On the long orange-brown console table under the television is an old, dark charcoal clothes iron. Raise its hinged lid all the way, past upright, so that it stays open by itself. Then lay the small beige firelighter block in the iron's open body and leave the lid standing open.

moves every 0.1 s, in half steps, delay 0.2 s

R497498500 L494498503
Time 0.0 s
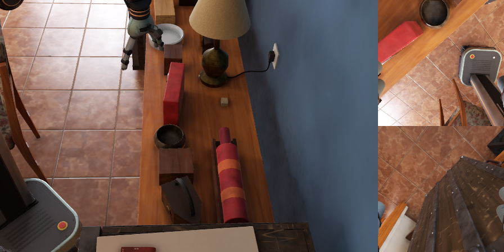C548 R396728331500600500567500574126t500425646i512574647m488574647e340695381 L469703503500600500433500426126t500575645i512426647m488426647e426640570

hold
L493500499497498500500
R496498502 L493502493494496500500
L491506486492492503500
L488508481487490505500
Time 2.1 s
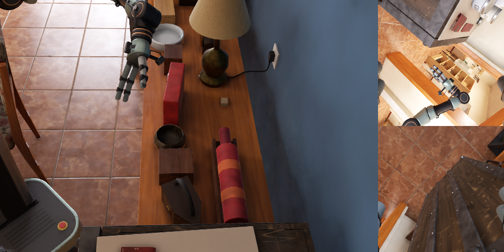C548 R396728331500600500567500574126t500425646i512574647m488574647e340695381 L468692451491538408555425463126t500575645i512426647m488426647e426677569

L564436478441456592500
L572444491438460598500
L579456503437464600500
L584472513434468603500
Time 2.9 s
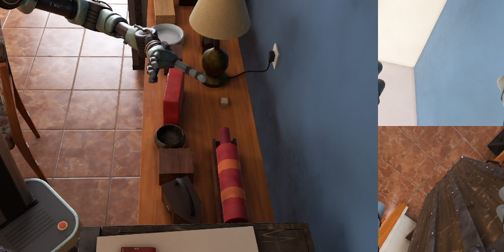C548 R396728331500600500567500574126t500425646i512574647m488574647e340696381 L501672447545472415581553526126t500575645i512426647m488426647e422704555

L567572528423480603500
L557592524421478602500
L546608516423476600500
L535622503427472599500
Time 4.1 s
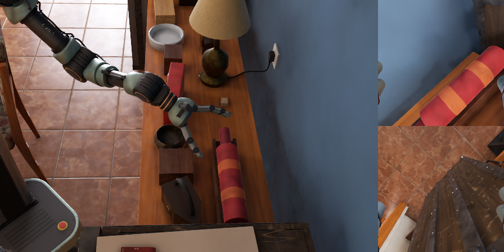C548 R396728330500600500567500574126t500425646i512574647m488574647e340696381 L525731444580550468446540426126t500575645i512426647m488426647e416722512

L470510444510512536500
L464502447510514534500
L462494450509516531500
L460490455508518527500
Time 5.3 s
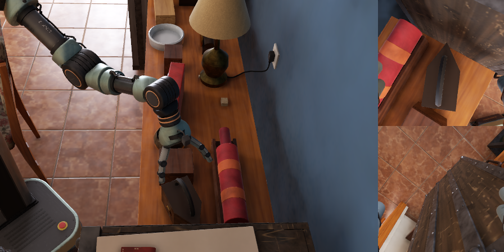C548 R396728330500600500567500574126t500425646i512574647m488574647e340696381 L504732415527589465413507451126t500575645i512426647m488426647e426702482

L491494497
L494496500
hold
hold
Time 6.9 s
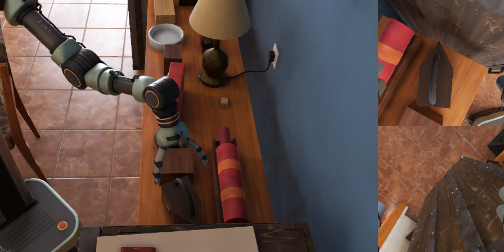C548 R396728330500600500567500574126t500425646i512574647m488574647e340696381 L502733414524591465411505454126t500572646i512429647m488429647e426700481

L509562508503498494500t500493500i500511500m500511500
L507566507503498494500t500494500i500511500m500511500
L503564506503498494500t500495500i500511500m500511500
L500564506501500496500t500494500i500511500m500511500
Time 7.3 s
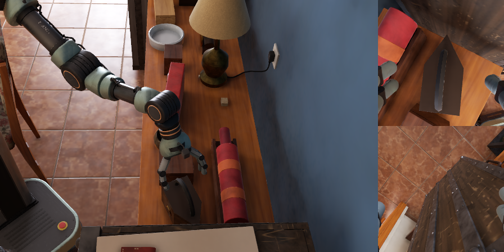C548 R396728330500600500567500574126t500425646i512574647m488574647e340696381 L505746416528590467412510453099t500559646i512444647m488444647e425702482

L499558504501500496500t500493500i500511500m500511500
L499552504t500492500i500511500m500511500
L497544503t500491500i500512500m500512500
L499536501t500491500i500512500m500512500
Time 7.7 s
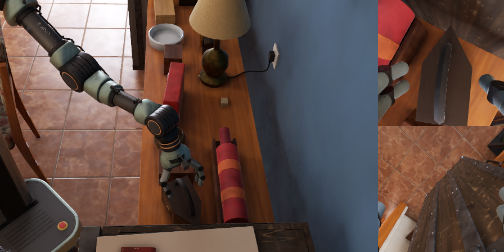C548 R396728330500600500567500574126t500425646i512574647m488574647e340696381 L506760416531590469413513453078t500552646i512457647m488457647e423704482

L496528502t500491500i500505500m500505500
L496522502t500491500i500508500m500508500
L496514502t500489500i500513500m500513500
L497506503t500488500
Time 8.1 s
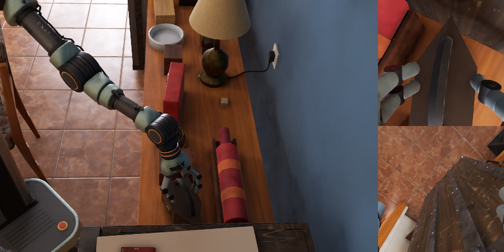C548 R396728330500600500567500574126t500425646i512574647m488574647e340696381 L506768416531590469413513452057t500542646i512468647m488468647e424703481

Lt500487499i500513499m500513499
Lt500487499i500513499m500513499
Lt500487500i500506500m500506500
Lt500488500i500505500m500505500
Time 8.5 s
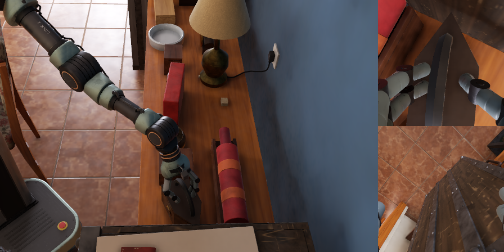C548 R396728330500600500567500574126t500425646i512574647m488574647e340696381 L506770416531590469413513453029t500528646i512482647m488482647e424702480

Lt500496500i500501500m500501500
Lt500492496i500509497m500509497
L494496503t500496500i500502500m500502500
Lt500491497i500506498m500506498
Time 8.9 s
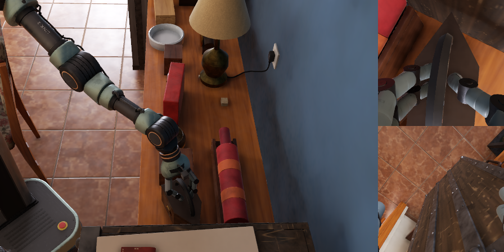C548 R396728330500600500567500574126t500425646i512574647m488574647e340696381 L506770416531590469413513453012t500516646i512488647m488488647e424702480

Lt500484493i500511495m500511495
Lt500499500i500501500m500501500
Lt500495498i500504498m500504498
Lt500507504i500493503m500493503
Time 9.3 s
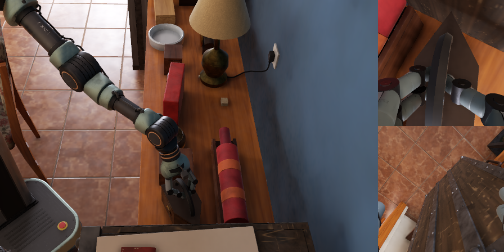C548 R396728330500600500567500574126t500425646i512574647m488574647e340696381 L506770416531590469413513452000t500505641i512496644m488496644e424703481

L496490502500500497500
L497480503
L495470509499498499500t500498501i500503501m500503501
L492462514i500504500
L485460525499500501500t500496500i500502500
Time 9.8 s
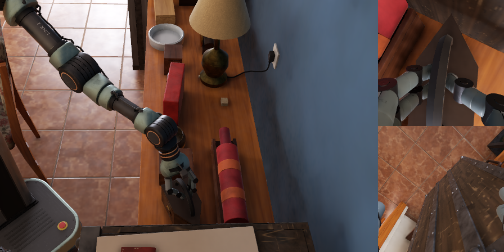C548 R396728330500600500567500574126t500425646i512574647m488574647e340696381 L506768416532590469413514452004t500511645i512490646m488490646e423704481

L483454530499502501500t500495498i500507497m500504498
L476450540499502501500t500483491i500517492m500512494
L472448548497502503500t500471481i500525486m500521488
L471452552497502503500t500470479i500526485m500524485
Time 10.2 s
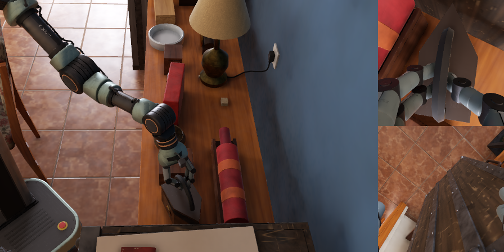C548 R396728330500600500567500574126t500425646i512574647m488574647e340696381 L504760422531590468413513452000t500509646i512490647m488494647e421710486

L472458550497502503500t500473481i500522488m500525485
L472470553t500477484i500520489m500521488
L475480550499502501500
L477490547
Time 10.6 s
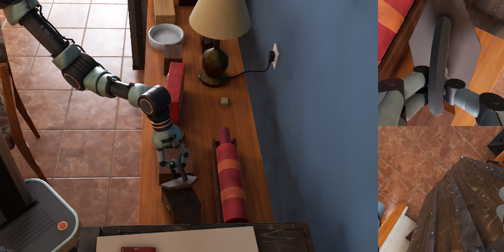C548 R396728330500600500567500574126t500425646i512574647m488574647e340696381 L498754432528590466412510453000t500501641i512499644m488498644e419717497

L481494540500502503500
L481496537m500521487
L483498533500500503500
R493496502 L484498529
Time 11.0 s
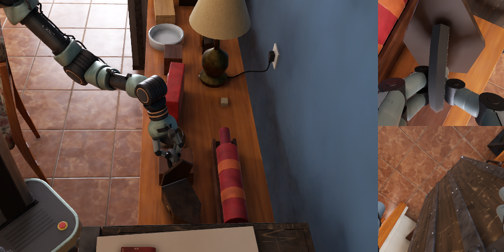C548 R396728330499600500567500574126t500425646i512574647m488574647e340696381 L495754440527590465411509454000t500500641i512500643m488498645e417721507

L485504525i500518489
L487502520
L486502517
L486508515499500501500t500488493i500510495m500511494
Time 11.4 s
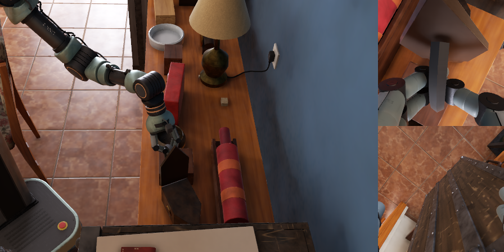C548 R396728330500600500567500574126t500425646i512574647m488574647e340696381 L492755446526590465411508454000t500499641i512500643m488499645e416722515

R496498502 L489514514t500501500i500499500m500497501
L493510510t500506501i500495501m500493501
L496506507501500501500t500513502i500488501m500488501
Lt500523503i500480501m500480501
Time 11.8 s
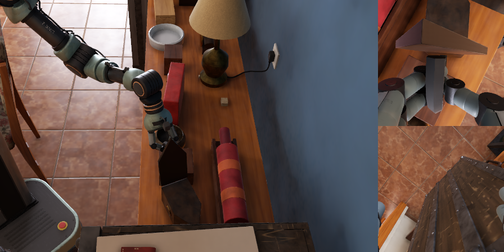C548 R396728330500600500567500574126t500425646i512574647m488574647e340696381 L491756448526590464411507454000t500501641i512498644m488497645e415723518

Lt500530504i500472502m500478501
L496496502t500524502i500476502m500477501
hold
Lt500507500
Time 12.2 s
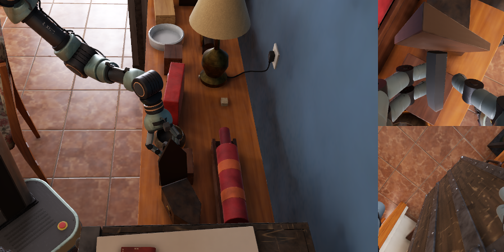C548 R396728330500600500567500574126t500425646i512574647m488574647e340696381 L491757449525590465411507454032t500525645i512477646m488478646e415723518

hold
L495490506i500498500
L487474520
L483460536500496500500
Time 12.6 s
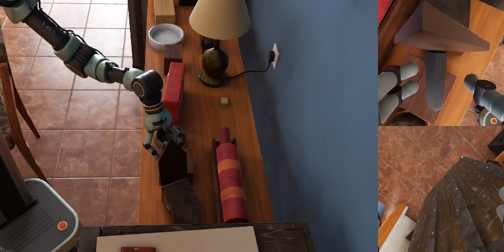C548 R396728330500600500567500574126t500425646i512574647m488574647e340696381 L490757449525590465411507454053t500536645i512466647m488466646e415723518

L479448546500490500500
L488444554501480501500
L506444561501472501500
L529444563501466501500
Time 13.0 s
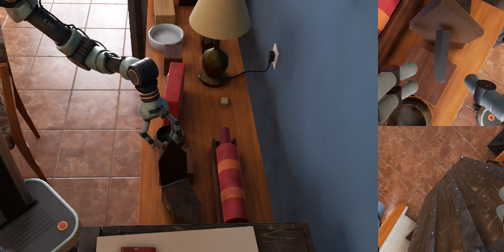C548 R396728330500600500567500574126t500425646i512574647m488574647e340696381 L487749457527590466414507450054t500536645i512465647m488466646e416722526

L549446568501466501500
L559446572501466501500
L563448573503468500500
L565446574501468499500
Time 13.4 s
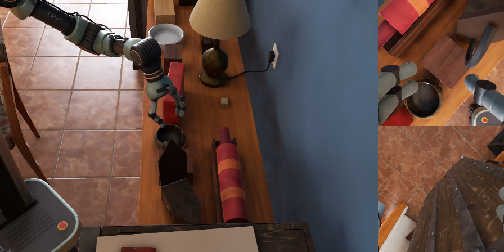C548 R396728330500600500567500574126t500425646i512574647m488574647e340695381 L495738470533591474428507431054t500536645i512465647m488466646e422714537

L562448574501470499500
L562448574501472499500
L560452573500472500500
L562450577500470500500
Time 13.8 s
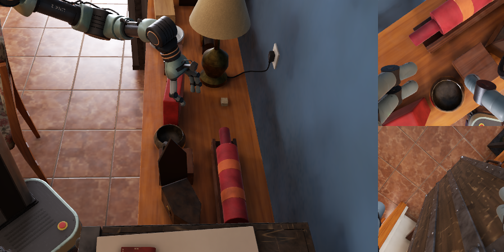C548 R396728330500600500567500574126t500425646i512574647m488574647e340695381 L509727486538591483445508417054t500536645i512465647m488466646e429704543

L558450579500472500500
L556450580500472500500
L552452579500472500500
L552452582500472500500
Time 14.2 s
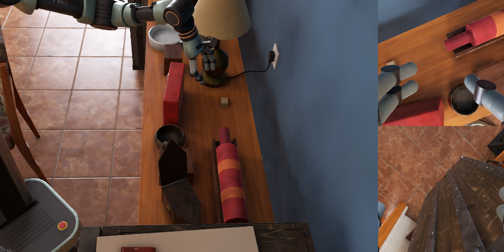C548 R396728330500600500567500574126t500425646i512574647m488574647e340696381 L522717503540591491463507407054t500536645i512465647m488466646e434695545

L549450585500472500500
L544454579500472500500
L541456577500474497500
L532464563500478497500
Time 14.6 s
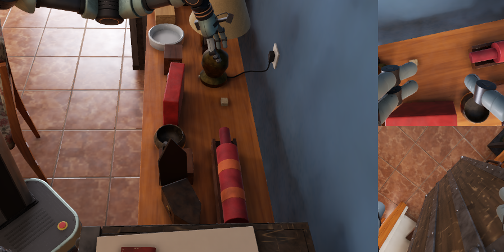C548 R396728331500600500567500574126t500425646i512574647m488574647e340696381 L534708520540592498483506402054t500536645i512465647m488466646e439686542

L519474548500484497500
L508484527500490497500
L500490514
hold
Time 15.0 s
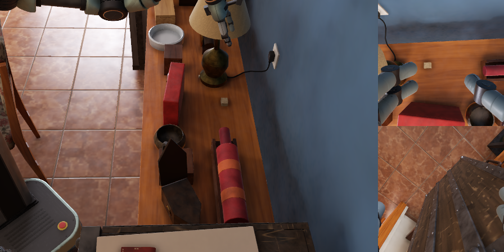C548 R396728330500600500567500574126t500425646i512574647m488574647e340696381 L540702533540591503497505400054t500536645i512465647m488466646e442679538

hold
hold
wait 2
L496498496
hold
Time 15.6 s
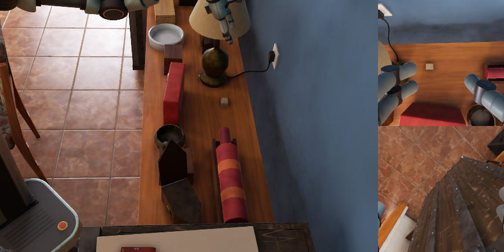C548 R396728330500600500567500574126t500425646i512574647m488574647e340696381 L540701534541591504498505400054t500536645i512465647m488466646e443678539

L494496497
hold
hold
hold
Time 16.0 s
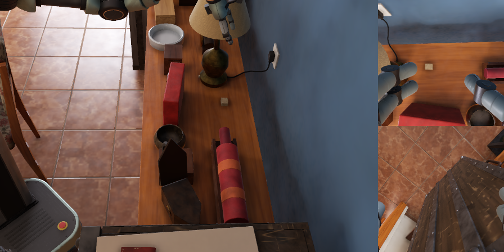C548 R396728330500600500567500574126t500425646i512574647m488574647e340696381 L540701533541591504498505400054t500536645i512465647m488466646e443678538

R496502502 L496502502
R496510502e501508499 L494508500e504508490
R497520500e501518499 L494518500e504518490
R497528500e503524497 L496526499e504528490
R497532500e501530499 L496532499500500500500e503534491
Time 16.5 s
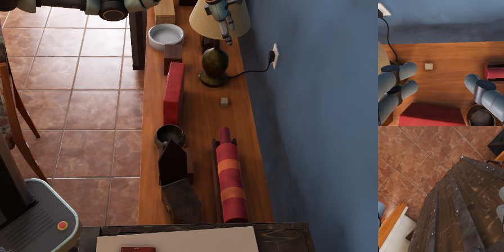C548 R396729331500600500567500574126t500425646i512574647m488574647e340696381 L540703533541591504498505400054t500536645i512465647m488466646e443679538

R496540502e501536499 L494538500e501540493
R496548502e500542500 L494546500e501544496
R496552502e500542500 L496550502e500546497
R496546499e501540499 L494546500e501544496
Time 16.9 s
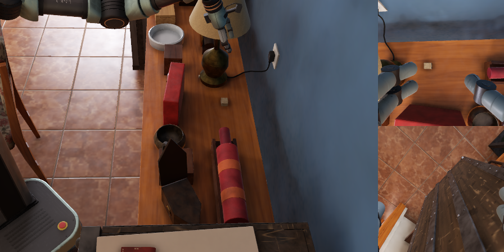C548 R396737331500600500567500574126t500425646i512574647m488574647e340704381 L540711533540591504498505400054t500536645i512465647m488466646e443686538

R496544499e501540499 L494542500e503544494
R497540500e501540499 L494538500e503542494
R496542502e501540499 L494540500e501542493
R496542502e501540499 L494542500e501542493
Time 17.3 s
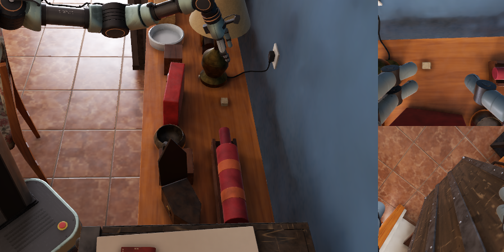C548 R396748330500600500567500574126t500425646i512574647m488574647e340713381 L540721533541591504498505400054t500536645i512465647m488466646e442696538

R496540502e501538499 L497540500e503542491
R497542500e501538499 L497540500e503542491
R497540500e501538499 L496538499e503540494
R497538500e501538499 L494538500e503540494
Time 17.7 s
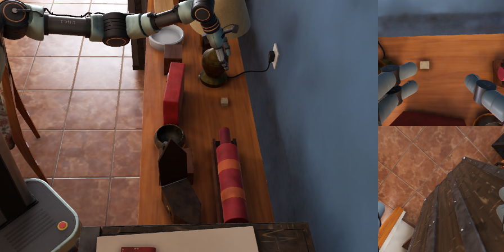C548 R396757331500600500567500574126t500425646i512574647m488574647e340723382 L540731533541591504498505400054t500536645i512465647m488466646e442705538

R496540502e501538499 L494538500e501542496
R496540502e501538499 L494538500e503542494
R497540500e501538499 L494538500e503540494
R497542500e501538499 L496540502e503542494
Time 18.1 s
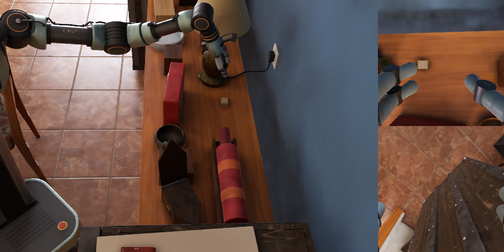C548 R396766331500600500567500574126t500425646i512574647m488574647e340731382 L540739533541591504498505400054t500536645i512465647m488466646e442714538

R497540500e501538499 L497538500e503542494
R497542500e501540499 L496540499e501542493
R497538500e501538499 L496538499e503542494
R494540500e501540499 L494540500e503542494
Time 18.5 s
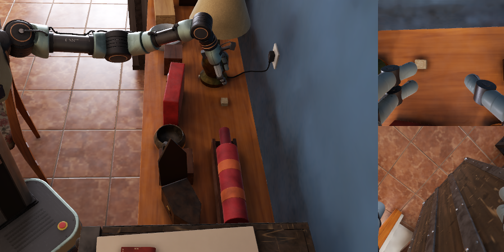C548 R396775331500600500567500574126t500425646i512574647m488574647e340741382 L540748533541591504498505400054t500536645i512465647m488466646e442723538

R497540500e501540499 L496540502e503542494
R497546500e501542499 L496544502e501544496
R497542500e501540499 L497542500e503544494
R496542502e501540499 L496540499e503544494
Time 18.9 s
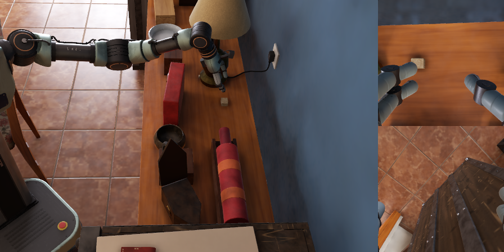C548 R396784331500600500567500574126t500425646i512574647m488574647e340750381 L540758533541591504498505400054t500536645i512465647m488466646e442732538

R497540500e501540499 L496540499e503544494
R497542500e501542499 L494540500e501544496
R497544500e501542499 L496542502e501544496
R496546502e500542500 L496544502e501544496
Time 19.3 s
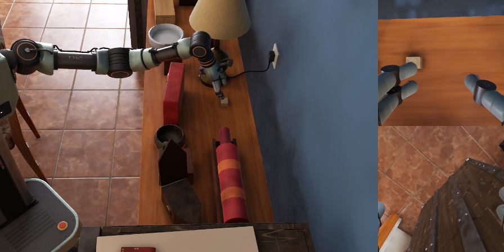C548 R396793330500600500567500574126t500425646i512574647m488574647e340759381 L540767533541591504498505400054t500536645i512465647m488466646e442742538

R497538500e501538499 L497538500e503540494
R497530500e503536497 L496530499e503538491
R497522500e503528497 L496520499e504530490
R497514500e501516499 L496512499e504518493
